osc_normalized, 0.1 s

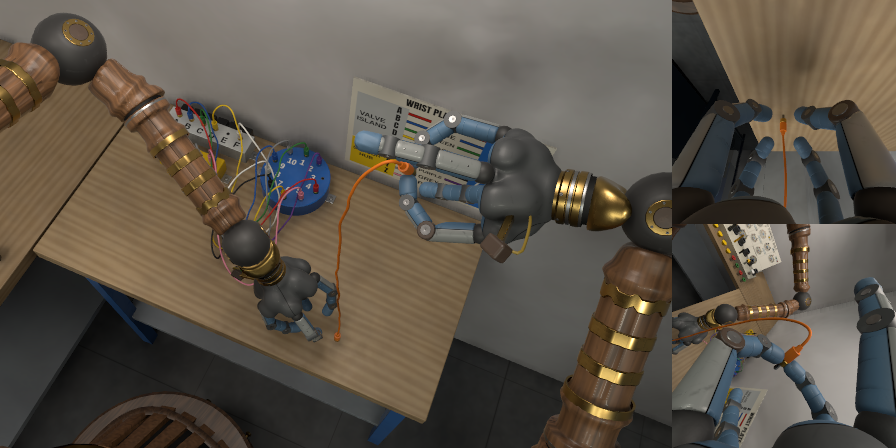R 584 -245 649, -21 92 -34, 85 34 40, 7, tips 0 -13 161, 121 0 175, 0 14 161, -115 0 177. L 518 -159 76, 9 -43 -90, 55 77 -32, 48, tips 0 33 179, 35 0 179, 0 -35 179, -34 0 179. Base. Camera 214 -379 1243, 39 23 -89, 59 -81 5

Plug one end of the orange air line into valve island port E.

[0.000, 0.000, 0.000, 0.000, 0.000, 0.000, 1.00, 0.000, 0.000, 0.000, 0.000, 0.000, 0.000, 0.000, 0.000, 0.000, 0.000, 0.000, 0.000, 0.023, -0.118, -0.046, 0.000, 0.000, 0.000, 0.63, 0.000, -0.027, -0.006, -0.040, 0.000, -0.013, 0.000, 0.040, -0.013, 0.041, 0.000, -0.013, 0.000, 0.000, 0.000]
